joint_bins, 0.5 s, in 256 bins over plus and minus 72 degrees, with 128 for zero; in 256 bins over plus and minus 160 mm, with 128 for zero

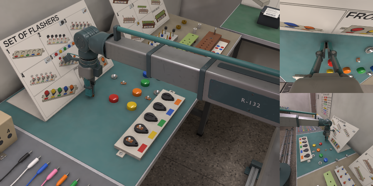R joints 5 84 147 142 0 -84 -12, 792 -67 22, 0 0 -100, 12 -99 0, 6. Torso joints 623. Camera 213 649 771, 35 -69 -63, -86 -50 6

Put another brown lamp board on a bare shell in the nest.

129 133 110 111 128 123 135 0 128
